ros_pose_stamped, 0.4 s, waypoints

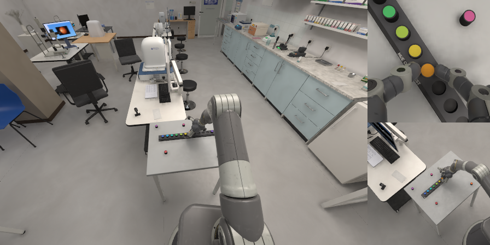R 742 162 53, 23 41 -88, 91 -41 5, 20, tips 0 -24 175, 30 105 172, 0 19 178, -30 103 173. Camera 21 163 898, 70 5 -72, 8 -100 0
pose: {position: {x: 0.7416, y: 0.1620, z: 0.0531}, orientation: {x: -0.811, y: -0.532, z: -0.217, w: 0.113}}
gripper: {position: 0.0196}
thumb: {thumb_x: 0.0000, thumb_y: -0.0241, thumb_z: 0.1755}
index: {index_x: 0.0303, index_y: 0.1051, index_z: 0.1721}
middle: {middle_x: 0.0000, middle_y: 0.0188, middle_z: 0.1779}
ring: {ring_x: -0.0303, ring_y: 0.1028, ring_z: 0.1727}

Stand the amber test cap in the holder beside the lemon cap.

pose: {position: {x: 0.7416, y: 0.1619, z: 0.0511}, orientation: {x: -0.811, y: -0.531, z: -0.217, w: 0.113}}
gripper: {position: 0.0049}
thumb: {thumb_x: 0.0000, thumb_y: -0.0201, thumb_z: 0.1741}
index: {index_x: 0.0303, index_y: 0.1109, index_z: 0.1676}
middle: {middle_x: 0.0000, middle_y: 0.0120, middle_z: 0.1759}
ring: {ring_x: -0.0303, ring_y: 0.1010, ring_z: 0.1736}
